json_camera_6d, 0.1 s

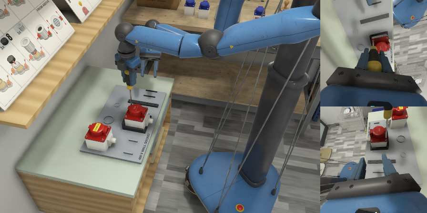R -52 -147 1394, -8 99 -10, -99 -7 8, 47. L -127 -108 1262, 0 72 69, 80 41 -44, 30. Base. Camera 1025, -1 -72 -69
{"right": {"position": [-0.052, -0.147, 1.394], "rotation": [-0.075, -0.110, -0.991, -0.994, -0.070, 0.083], "gripper": 0.047}, "left": {"position": [-0.127, -0.108, 1.262], "rotation": [0.600, -0.555, 0.577, 0.800, 0.412, -0.436], "gripper": 0.030}, "base": [0.000, 0.000, 0.000]}

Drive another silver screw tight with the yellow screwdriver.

{"right": {"position": [-0.052, -0.147, 1.394], "rotation": [-0.075, -0.110, -0.991, -0.994, -0.070, 0.083], "gripper": 0.047}, "left": {"position": [-0.127, -0.107, 1.262], "rotation": [0.894, -0.318, 0.316, 0.448, 0.620, -0.644], "gripper": 0.000}, "base": [0.000, 0.000, 0.000]}
